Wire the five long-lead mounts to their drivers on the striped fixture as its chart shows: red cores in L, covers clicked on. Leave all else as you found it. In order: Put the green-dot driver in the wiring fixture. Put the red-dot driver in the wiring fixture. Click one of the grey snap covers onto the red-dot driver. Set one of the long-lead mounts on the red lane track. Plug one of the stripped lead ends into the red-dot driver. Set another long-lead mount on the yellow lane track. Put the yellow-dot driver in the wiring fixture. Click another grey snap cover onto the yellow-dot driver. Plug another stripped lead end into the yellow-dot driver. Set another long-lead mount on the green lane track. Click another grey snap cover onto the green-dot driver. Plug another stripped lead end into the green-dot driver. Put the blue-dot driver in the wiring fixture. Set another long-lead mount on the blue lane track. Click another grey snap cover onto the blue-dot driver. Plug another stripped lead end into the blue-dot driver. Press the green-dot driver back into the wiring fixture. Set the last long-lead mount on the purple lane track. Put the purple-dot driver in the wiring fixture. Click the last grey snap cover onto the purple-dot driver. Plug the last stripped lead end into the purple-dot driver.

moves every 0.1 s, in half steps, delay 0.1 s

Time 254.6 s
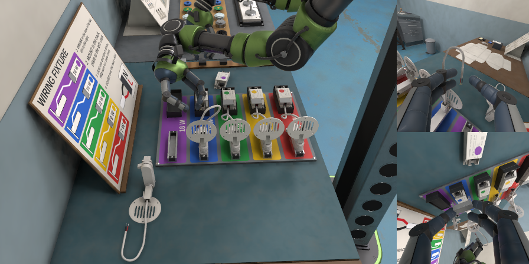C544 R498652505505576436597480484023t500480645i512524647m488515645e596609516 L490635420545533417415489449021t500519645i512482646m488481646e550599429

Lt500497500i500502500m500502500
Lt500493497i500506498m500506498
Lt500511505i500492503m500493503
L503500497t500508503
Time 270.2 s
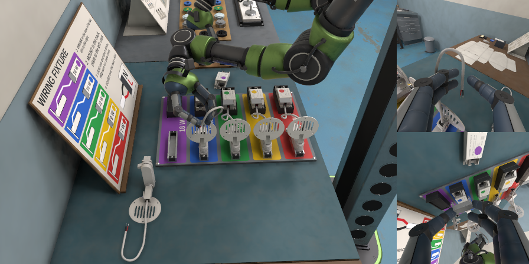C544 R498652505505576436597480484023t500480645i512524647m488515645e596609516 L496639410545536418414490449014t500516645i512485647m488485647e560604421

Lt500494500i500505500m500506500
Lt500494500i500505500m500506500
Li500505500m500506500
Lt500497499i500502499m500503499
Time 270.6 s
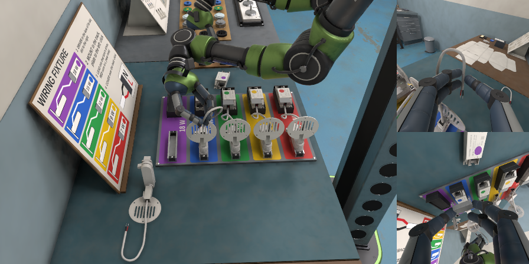C544 R498652505505576436597480484023t500480645i512524647m488515645e596609516 L496639410545536418414490449003t500511646i512490647m488491647e560604421

Lt500493497i500506498m500506498
Lt500489495i500509496m500509496
Lt500488495m500510496
hold
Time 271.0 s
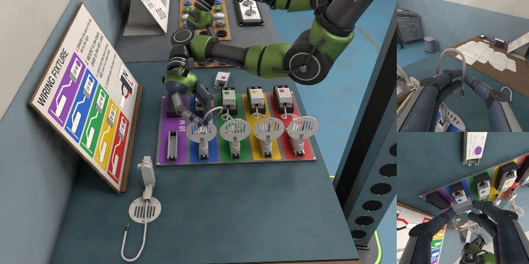C544 R498652505505576436597480484023t500480645i512524647m488515645e596609516 L496639410545536418414490449001t500510646i512491647m488492648e560604421

Li500509497
hold
hold
L500498500t500491496i500508497m500508497
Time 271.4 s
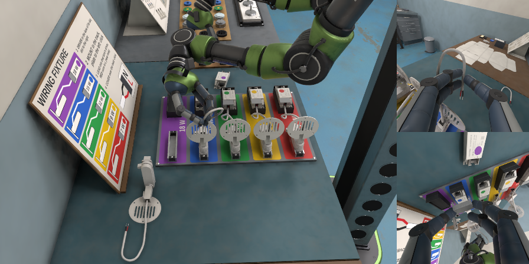C544 R498652505505576436597480484023t500480645i512524647m488515645e596609516 L496639410545536418414490449000t500509646i512491647m488493647e560604421

L499498503t500497498i500502498m500501498
Lt500504499i500496499m500495499
Lt500507499i500494499m500492499
L502498499503500503500t500507500i500493500m500492500
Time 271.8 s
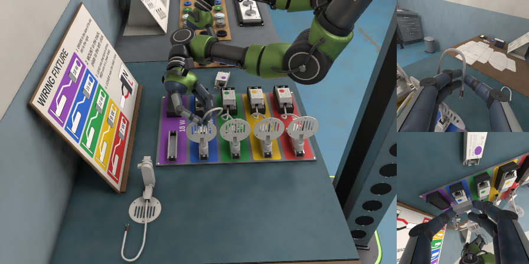C544 R498652505505576436597480484023t500480645i512524647m488515645e596609516 L496639411545536418414490449002t500510646i512490647m488491647e559604422

L504498498506500504500i500495500m500495500
L504498498506502504500t500501500i500498500m500498500
L502498499505502502500
hold
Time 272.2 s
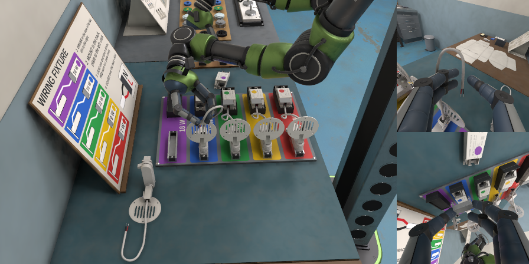C544 R498652505505576436597480484023t500480645i512524647m488515645e596609516 L496638411544538419415490449015t500517645i512484647m488485647e560604421

hold
hold
hold
hold
hold
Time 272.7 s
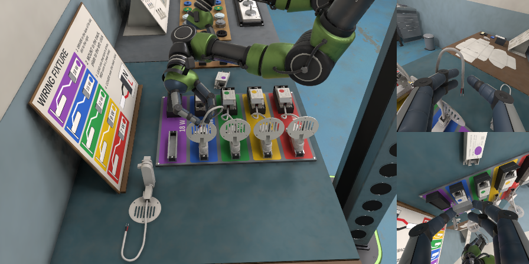C544 R498652505505576436597480484023t500480645i512524647m488515645e596609516 L496638411543540419414490450014t500516645i512485647m488485647e560605421

L504500498
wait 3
Lt500496500i500504500m500504500
Li500505500m500505500
Lt500496500
Lt500495500i500505500m500505500
Li500505500m500505500
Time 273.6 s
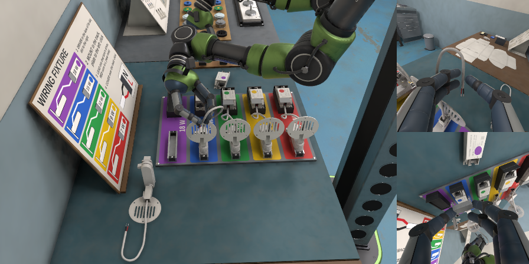C544 R498652505505576436597480484023t500480645i512524647m488515645e596609516 L496639411543540419414490450007t500513645i512488647m488488647e560605421

Lt500495500i500505500m500505500
Lt500499500i500501500m500501500
Lt500495498i500504498m500504498
Lt500491496i500507497m500507497
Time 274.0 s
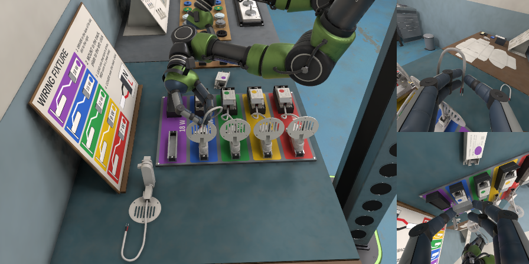C544 R498652505505576436597480484023t500480645i512524647m488515645e596609516 L496639411543540419414490450002t500510646i512491647m488491647e560605421

Lt500489495i500509496m500509496
Lt500490496m500508497
Li500508497
hold
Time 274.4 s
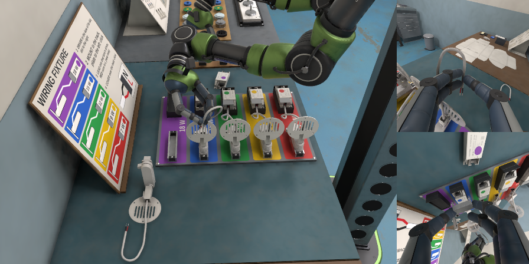C544 R498652505505576436597480484023t500480645i512524647m488515645e596609516 L496639411543540419414490450000t500509645i512491647m488492647e560605421

hold
Lt500492496i500507497m500507497
L503500497t500498498i500502498m500501498
Lt500505500i500496500m500495500
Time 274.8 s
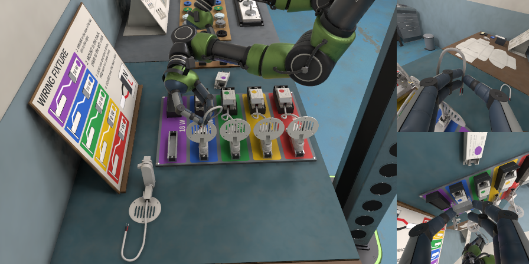C544 R498652505505576436597480484023t500480645i512524647m488515645e596609516 L496639411543540419414490450000t500509645i512491647m488492647e560605421

Lt500507501i500494500m500493500
Lt500507500i500493500m500493500
Lt500504500i500496500m500496500
Lm500499500
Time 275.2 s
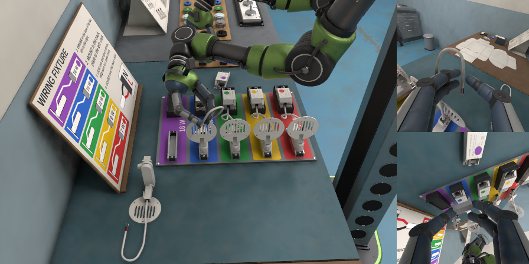C544 R498652505505576436597480484023t500480645i512524647m488515645e596609516 L496639411543540419414490450011t500515646i512487647m488486647e561605421

hold
hold
hold
hold
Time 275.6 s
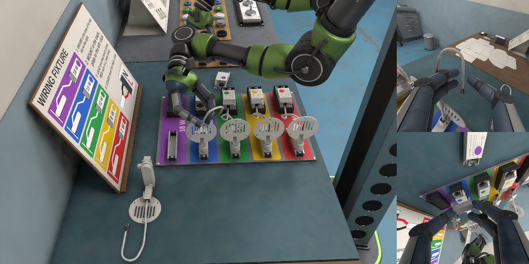C544 R498652505505576436597480484023t500480645i512524647m488515645e596609516 L496639411543540419414490450014t500516645i512485647m488485647e561605421

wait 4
Lt500496500i500505500m500505500
hold
Lt500496500i500505500m500505500
Lt500496500i500505500m500505500
Lt500496500i500505500m500505500
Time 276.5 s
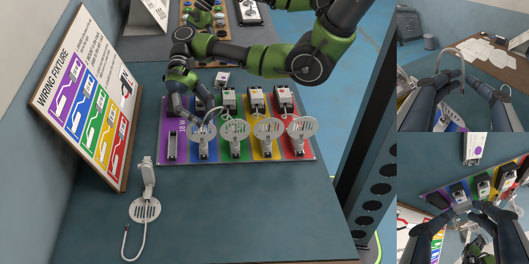C544 R498652505505576436597480484023t500480645i512524647m488515645e596609516 L496639411543540419414490450006t500513645i512489647m488489647e561605421

Lt500496500i500505500m500505500
Lt500499500i500502500m500501500
Lt500495498i500505498m500504498
Lt500491496i500507497m500507497
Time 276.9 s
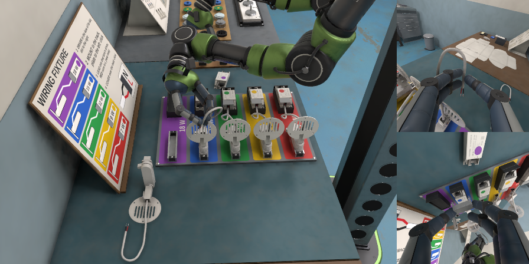C544 R498652505505576436597480484023t500480645i512524647m488515645e596609516 L496639411543540419414490450002t500511646i512492648m488492647e561605421

Lt500489495i500509496m500509496
Lt500490496
hold
hold
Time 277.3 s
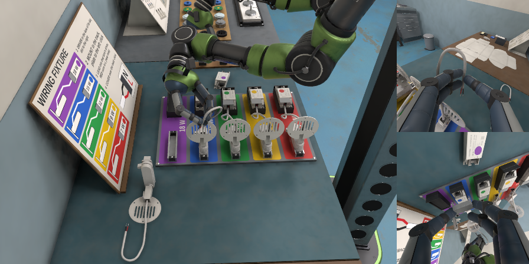C544 R498652505505576436597480484023t500480645i512524647m488515645e596609516 L496639411543540419414490450000t500510645i512492647m488493647e561605421

hold
Lt500485493i500513494m500512494
Lt500478488i500519491m500518491
Lt500476487i500520490m500519490
Lt500477487
hold
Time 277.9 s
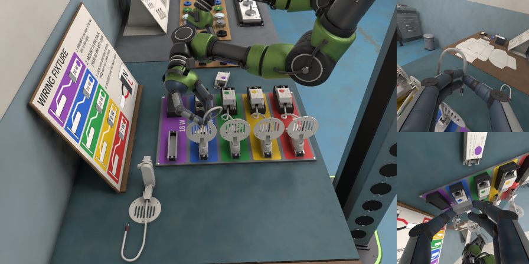C544 R498652505505576436597480484023t500480645i512524647m488515645e596609516 L496639411543540419414490450000t500509645i512493647m488493646e561605421

Lm500519490
hold
hold
Lt500481490i500517491m500517492
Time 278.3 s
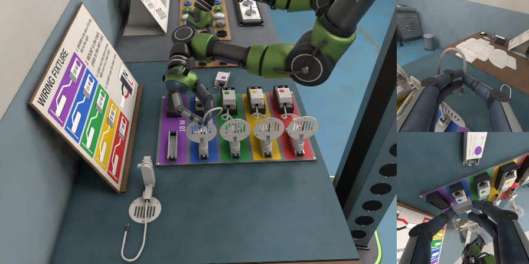C544 R498652505505576436597480484023t500480645i512524647m488515645e596609516 L496639411543540419414490450000t500508644i512493647m488493647e561605421

L503496497t500491496i500508496m500507496
Lt500504500i500496499m500496499
Lt500508502i500493500m500492500
L502498499t500509501i500493499m500492500
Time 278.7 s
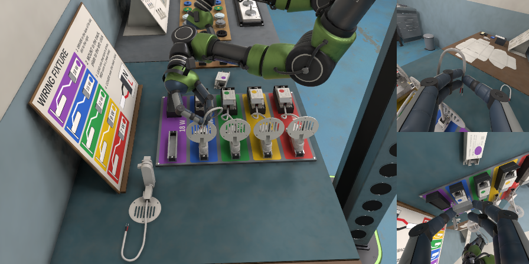C544 R498652505505576436597480484023t500480645i512524647m488515645e596609516 L496638410543540419414490450000t500509644i512491647m488491647e561605421

Lt500507501i500494500m500494501
L502498499t500503500i500498500m500498500
L504496498t500500501
Lt500499500
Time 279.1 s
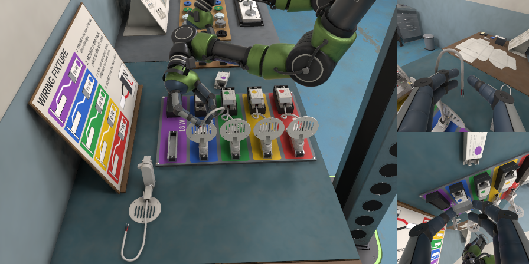C544 R498652505505576436597480484023t500480645i512524647m488515645e596609516 L496638410543539419414490450015t500517645i512485646m488484647e561605421

hold
hold
hold
L502498499
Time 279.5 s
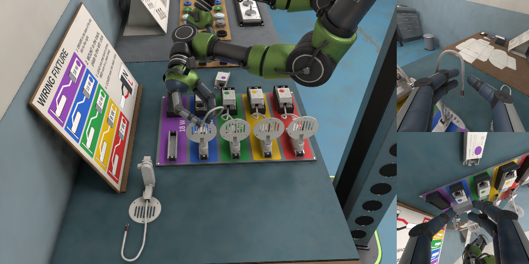C544 R498652505505576436597480484023t500480645i512524647m488515645e596609516 L497638410543540419414490450014t500516645i512485647m488485646e561605420

hold
hold
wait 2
Lt500495500i500505500m500505500
hold
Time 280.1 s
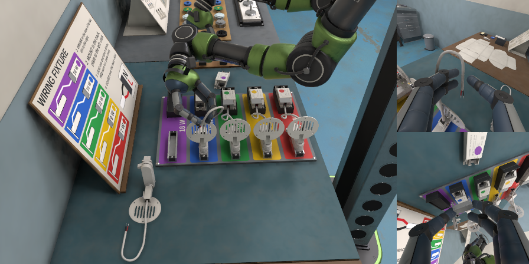C544 R498652505505576436597480484023t500480645i512524647m488515645e596609516 L497638410543540419414490450014t500516645i512485647m488485646e561605420

Lt500495500i500505500
Lt500495500i500505500m500505500
Lt500495500i500505500m500505500
Lt500499500i500506500m500505500
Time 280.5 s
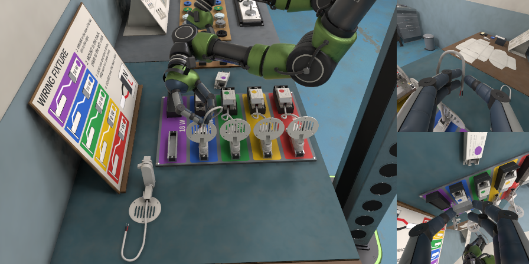C544 R498652505505576436597480484023t500480645i512524647m488515645e596609516 L497638410543540419414490450003t500510646i512490647m488490647e561605420

Lt500497499i500503499m500502499
Lt500493497i500506497m500505498
Lt500489495i500508496m500507497
Lt500488495m500508497
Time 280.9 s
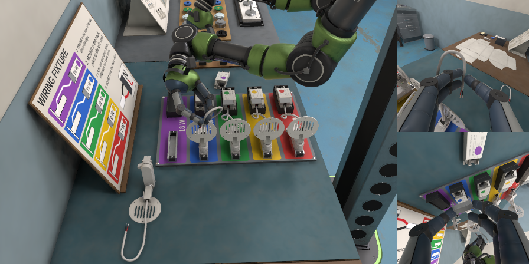C544 R498652505505576436597480484023t500480645i512524647m488515645e596609516 L497638410543540419414490450001t500510646i512492647m488491647e561605420

hold
hold
Lt500490496
hold
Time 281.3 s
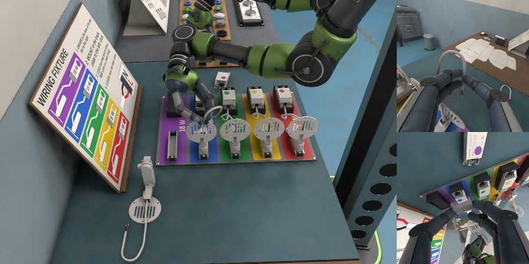C544 R498652505505576436597480484023t500480645i512524647m488515645e596609516 L497638410543540419414490450000t500509645i512492647m488492647e561605420

hold
R502498495t500512496i500483494m500495498 L501496497t500484492i500513494m500512494
R502498490t500520492i500477491m500489496 L503494497t500477487i500519491m500518491
R503496477t500521491i500475491m500488496 L503486492t500476486i500520490m500519490
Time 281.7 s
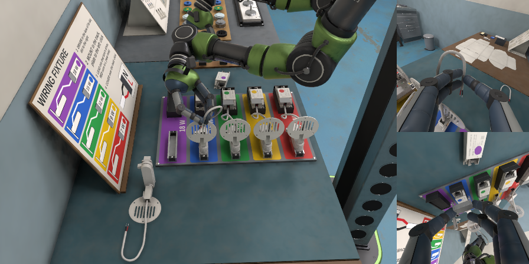C544 R498652505505576436597480484021t500481645i512524647m488513644e596609516 L497638410543540419414490450000t500509645i512492647m488492647e561605420

R503494463i500474490m500491497 L505480491
R503490448t500519492 L506476489
R503490439i500472489 L504478489500502500500
R503490433t500518493 L497480493500510491500
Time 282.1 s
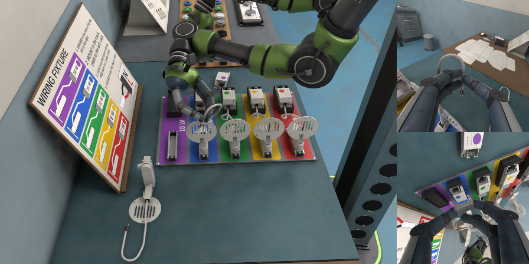C544 R498651499505576436597480484014t500483644i512525647m488503640e597609516 L497635409543540419414490450000t500508644i512492647m488492646e562605420

R503490433 L487486499498520481500
R505490438 L475498513498534466500
R505490447 L465508525496548453500
R504492461 L460516533496556447500
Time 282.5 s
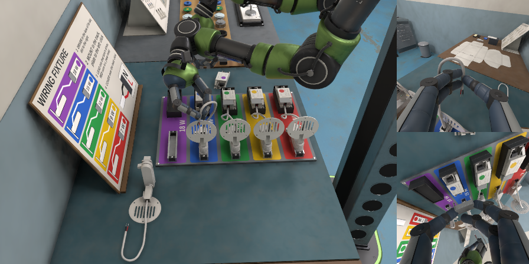C544 R498650488505577436597480484014t500483644i512525647m488503640e598609515 L494633409537534413408501461000t500507644i512492647m488492646e563606419

R502494475 L457520537496560443500
L457522537496562443500
R502498495 L457524537499560444500
L465526540507552457500
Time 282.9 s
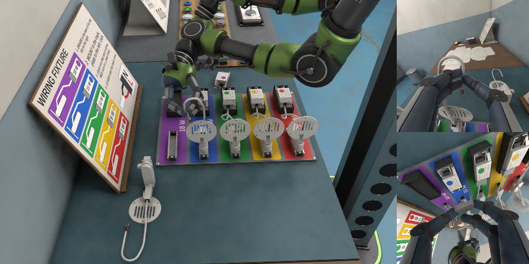C544 R498649484505577436597480484014t500483644i512525647m488503640e599609515 L486636415514522404406532493000t500507644i512492647m488492646e564606421

L475528542520540471500
L494532549539518493500
L509534553555498510500
L519538557567484522500
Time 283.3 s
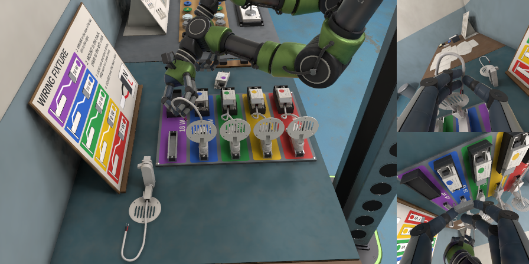C544 R498649484505576436597480484014t500483644i512525647m488503640e599609515 L482641423499534406412545517000t500507644i512492647m488492646e566606420

L525540559573476526500
L526540558576474527500
L528540557577472529500
L528542557577472529500
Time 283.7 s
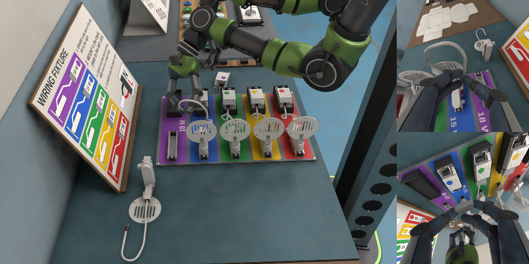C544 R498649484505576436597480484014t500483644i512525647m488503640e599609515 L486649433502569428405523520000t500507644i512492647m488492646e569607418

L530548557574474528500
L530558557571474527500
L532570556566476525500
L533576553561478523500
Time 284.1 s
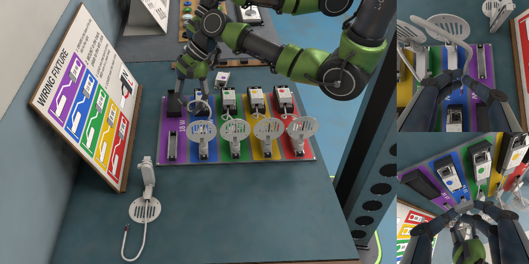C544 R498649484505576436597480484014t500483644i512525647m488503640e599609515 L490659444497593463400501510000t500507644i512492647m488492646e577609412

L532576547553482520500
L526560534540486515500
L519540522526492508500
L509520511513496505500
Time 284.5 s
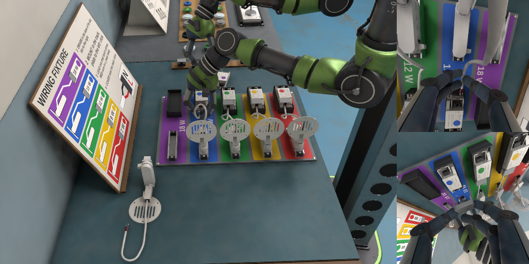C544 R498649484505576436597480484014t500483644i512525647m488503640e599609515 L495670452489599490401489498000t500507644i512492647m488492646e586609406

L504508505
hold
hold
Rt500517493i500471488
hold
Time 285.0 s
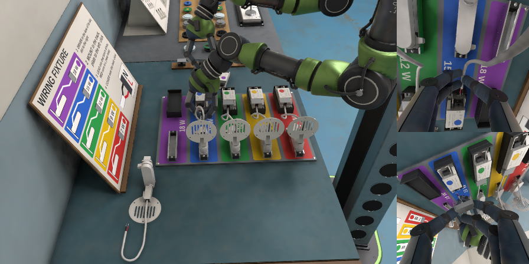C544 R498649484505576436597480484014t500483644i512525647m488503640e599609515 L495672453488599494401488496000t500507644i512492647m488492646e587609405

hold
L502500499502500499500
L502500499504502498500
L502502499511504495500
L502504499517506494500
L499506498523508492500
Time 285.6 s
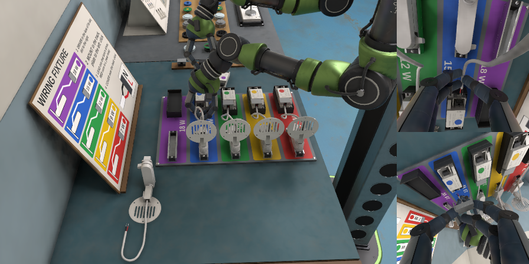C544 R498649484505576436597480484014t500483644i512525647m488503640e599609515 L495672454489599496401489497000t500507644i512492647m488492646e587609404

L500506500525508491500
L499506507519506494500
L500508511514504496500
L500508515
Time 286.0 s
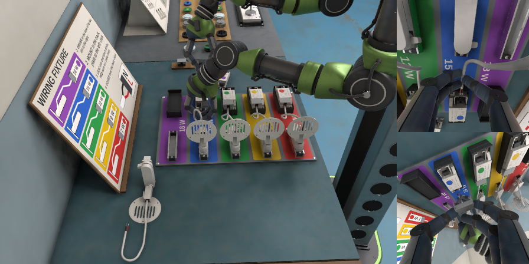C544 R498649484505576436597480484014t500483644i512525647m488503640e599609515 L495674454494599509400494500000t500507644i512492647m488492646e589609404

L501506517
L501504517
L503502516
L502502514
